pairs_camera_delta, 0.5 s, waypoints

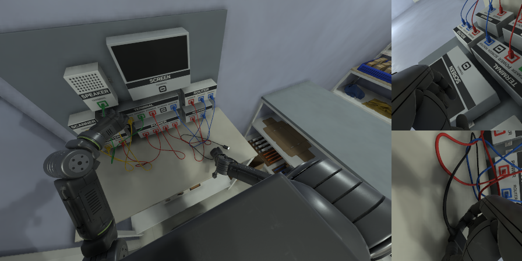R 136 157 797, 41 28 87, -60 -63 49, 8, tips 15 24 91, 15 52 92, 6 38 53, -8 36 47, -18 35 43. L -294 -50 466, -46 -58 67, -88 37 -29, 14, tips 14 -21 90, 14 -58 91, 5 -37 62, -8 -34 55, -18 -33 50. Base. Head -25 52. Camera 1576, 0 -61 -79

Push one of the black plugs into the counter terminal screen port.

R: position x=+1 y=-1 z=+0 rotation rx=+9.6 ry=+10.2 rz=-7.3 grip=-8 thumb thumb_x=+0 thumb_y=+8 thumb_z=-3 index index_x=+2 index_y=-9 index_z=-4 middle middle_x=+0 middle_y=+0 middle_z=+0 ring ring_x=+0 ring_y=+0 ring_z=+0 little little_x=+0 little_y=+0 little_z=+0 | L: position x=+0 y=-1 z=+1 rotation rx=-0.1 ry=+0.0 rz=+0.0 grip=+1 thumb thumb_x=+0 thumb_y=+0 thumb_z=+0 index index_x=+0 index_y=+0 index_z=+0 middle middle_x=+0 middle_y=+0 middle_z=+0 ring ring_x=+0 ring_y=-1 ring_z=-1 little little_x=+0 little_y=+0 little_z=+0 | base forward=+0 left=+0 turn_left=+0.0
